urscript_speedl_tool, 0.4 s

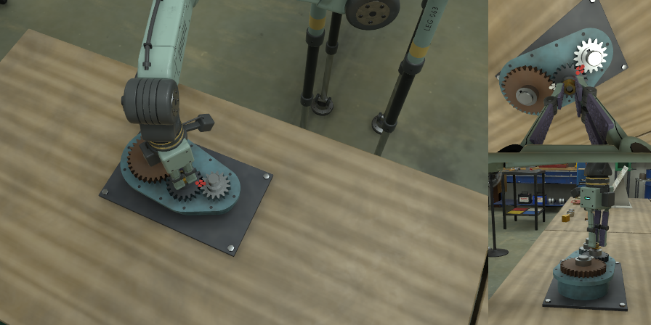R -169 820 398, 0 100 0, 49 0 -87, 19. Camera 939, -5 89 45, 100 6 0

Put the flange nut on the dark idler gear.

speedl(in_tool([0.000, 0.001, 0.001, -0.02, 0.00, 2.21]), a=5)
rq_move(232)
